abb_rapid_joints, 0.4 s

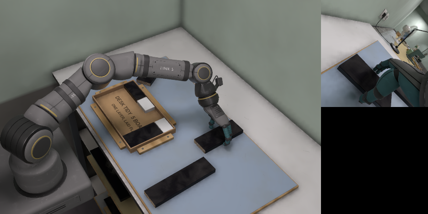R joints -24 72 -56 57 17 63 81, 611 -118 33, 0 0 -100, 3 -100 0, 69, tips 13 -2 105, 18 80 105, 4 80 105. Torso joints 504. Base. Camera 4 -764 1007, 37 61 -70, 85 -52 -1
MoveAbsJ [-24.2,72.1,-56.3,57.2,17.3,62.6,80.6], vmax, fine, tool0;
g_MoveTo 68.9;
Set_thumb [12.6,-1.6,104.6];
Set_index [17.7,80.0,105.4];
Set_middle [3.7,79.8,105.1];
Set_torso [504.2];
Set_base [0.0,0.0,0.0];

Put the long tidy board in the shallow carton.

g_MoveTo 55.7;
Set_thumb [12.8,5.3,104.7];
Set_index [17.7,72.5,105.4];
Set_middle [3.7,71.6,105.1];
